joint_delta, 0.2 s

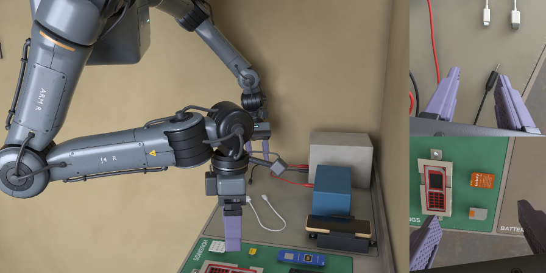R joints -31 -4 -2 135 -18 -104 -162, 247 -204 184, 1 1 -100, -2 -100 -1, 94. L joints 58 64 -109 71 -32 34 -165, 386 426 75, 3 -55 -83, -100 -4 0, 44. Torso joints 599. Base. Camera 188 -970 623, 2 95 -31, 100 -3 -3

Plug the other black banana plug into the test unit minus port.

R500500500501500499499500 L547469403478507539434500 B500500500
